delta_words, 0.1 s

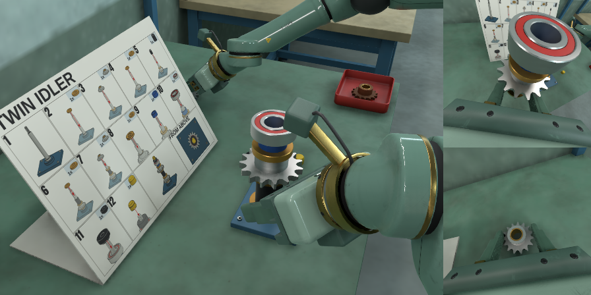R -89 588 1039, -68 65 34, 44 -1 90, 58. L 56 367 390, -46 65 61, 80 0 60, 42. Base. Camera 610, 0 60 80, 100 0 0

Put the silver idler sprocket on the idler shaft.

R right 0 tipaway 0 close 40 L right 1 up 2 tipaway 0 close 10 B500500500
